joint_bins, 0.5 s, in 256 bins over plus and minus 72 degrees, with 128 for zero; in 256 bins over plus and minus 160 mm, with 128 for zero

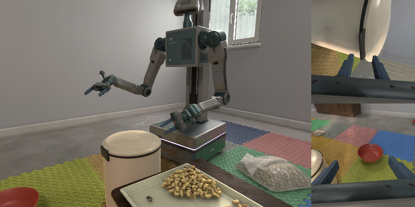R joints 11 17 100 38 -45 -22, 693 -285 567, 88 29 -38, 33 -94 3, 110. L joints -13 4 100 -131 33 39, 526 186 390, 82 -39 -42, 38 -18 91, 40. Torso joints 410. Camera 1281 846 725, -71 -68 -18, -69 72 0

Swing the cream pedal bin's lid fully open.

128 128 128 128 128 128 255 128 128 128 128 128 128 93 122
